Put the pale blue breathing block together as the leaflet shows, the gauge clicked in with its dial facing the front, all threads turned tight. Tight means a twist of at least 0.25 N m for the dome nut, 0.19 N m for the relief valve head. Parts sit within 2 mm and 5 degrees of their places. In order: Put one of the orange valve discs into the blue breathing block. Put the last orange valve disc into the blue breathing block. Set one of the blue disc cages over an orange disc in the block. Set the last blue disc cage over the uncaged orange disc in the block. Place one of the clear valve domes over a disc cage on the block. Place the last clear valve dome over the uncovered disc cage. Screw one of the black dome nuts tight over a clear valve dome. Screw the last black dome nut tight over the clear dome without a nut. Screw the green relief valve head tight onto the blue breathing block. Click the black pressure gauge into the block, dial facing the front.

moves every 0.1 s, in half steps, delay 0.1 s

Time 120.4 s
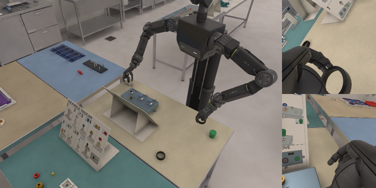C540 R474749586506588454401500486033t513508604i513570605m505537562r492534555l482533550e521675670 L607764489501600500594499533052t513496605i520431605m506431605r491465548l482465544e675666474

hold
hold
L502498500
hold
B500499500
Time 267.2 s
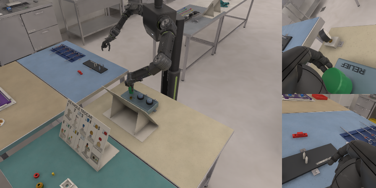C540 R415734692496588453400500508033t513508604i513570605m505537562r492534555l482533550e478662767 L480765579501600498539498408054t514495605i519428605m505428605r492466553l482467548e538675535

L502498504502420502500r500500502l500500501e542504496
L503496508504422502500l500500501
L503498506502418504500
L502498500500410504500r500501501
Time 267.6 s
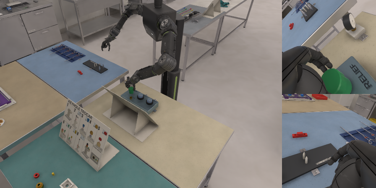C540 R415734692496588453400500508033t513508604i513570605m505537562r492534555l482533550e478662767 L480765580502600500579499439054t513494605i519428605m505428605r492466555l482467549e546675534

L502498496498400502500
L501498494496390502500
L499498494496384502500
L499498494496400504500
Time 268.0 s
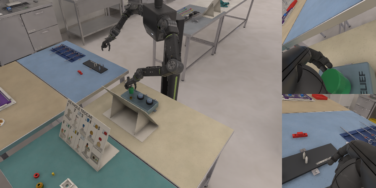C540 R415734692496588454400500508033t513508604i513570605m505537562r492534555l482533550e478662767 L480765580502600501600498496054t513494605i519428605m505428605r492466556l482467550e561688541

L502498496496438502500
hold
L504500498498492500500
hold
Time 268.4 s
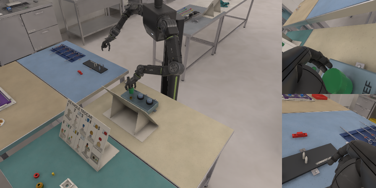C540 R415734692496588453400500508033t513508604i513570605m505537562r492534555l482533550e478662767 L480765579500600500595500531054t513494605i519428605m505428605r492466556l482467550e565698550

hold
hold
Lt500496500i500505500m500505500
L502500502500502500500
Lt500496500m500505500
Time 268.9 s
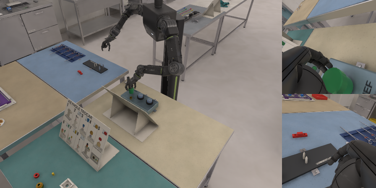C540 R415734692496588453400500508033t513508604i513570605m505537562r492534555l482533550e478662767 L480765579500600500595500532049t513492605i519430605m505430605r492466556l482467550e565698550

L502500500500502500500t500496500i500505500m500505500
L502500500500502500500t500496500m501500500
L502500500500504500500t500496500i501500500
L504498500500508500500t500500499i500501500m500501500
